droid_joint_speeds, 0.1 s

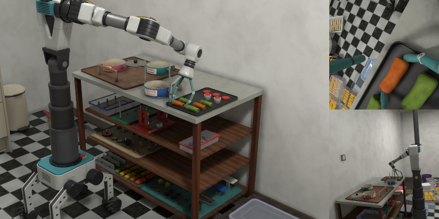R joints 67 76 -94 86 93 -89 14, 324 -599 30, -47 4 -88, 88 -8 -47, 89, tips 0 -50 200, 45 26 200, -44 26 200. Torso joints 428. Base. Camera -1514 -2126 995, 69 61 -39, 66 -75 0

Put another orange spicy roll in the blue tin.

[-0.01, -0.05, 0.00, -0.06, 0.00, 0.00, -0.01, 0.54, 0.000, 0.000, 0.000, 0.000, 0.000, 0.000, 0.000, 0.000, 0.000, 0.000, 0.000, 0.000, 0.00]
